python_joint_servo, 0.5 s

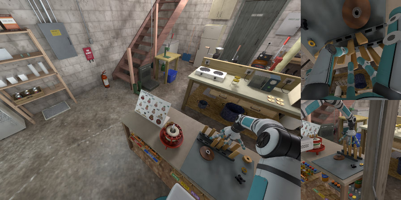R joints -4 53 75 0 52 -16, 710 43 173, 0 0 -100, 94 33 0, 36, tips 0 -26 146, 112 -37 129, 15 21 147, -16 21 146, -113 -37 129. Torso joints 799. Base. Camera 8 242 954, 57 49 -66, 65 -76 0
arm.servo_j([-0.064, 0.933, 1.304, 0.002, 0.900, -0.272])
arm.gripper.move(0.036)
arm.move_thumb(0.000, -0.026, 0.146)
arm.move_index(0.112, -0.037, 0.129)
arm.move_middle(0.015, 0.021, 0.147)
arm.move_ring(-0.016, 0.021, 0.146)
arm.move_little(-0.113, -0.037, 0.129)
torso.move(0.799)
base.move(0.000, 0.000, 0.000)

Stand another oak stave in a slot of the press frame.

arm.servo_j([-0.066, 0.986, 1.284, 0.000, 0.871, -0.283])
arm.gripper.move(0.023)
arm.move_thumb(0.000, -0.019, 0.146)
arm.move_index(0.113, -0.037, 0.129)
arm.move_middle(0.011, 0.015, 0.147)
arm.move_ring(-0.011, 0.015, 0.147)
arm.move_little(-0.112, -0.037, 0.129)
